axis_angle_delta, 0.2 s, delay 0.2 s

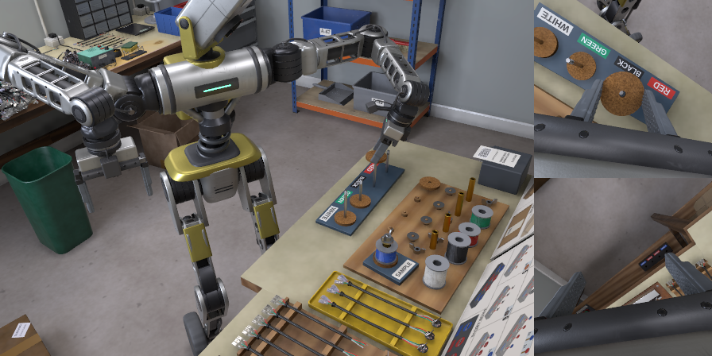R 352 -305 291, 0 0 -100, 0 100 0, 110. L 253 403 130, -26 -31 -92, -76 64 0, 54. Base. Camera 1229 -304 868, -77 29 -56, 39 92 -7

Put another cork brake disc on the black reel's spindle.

left position: 0.0 -0.1 -1.1; gripper: 4.4
base: 0.0 0.0 0.0
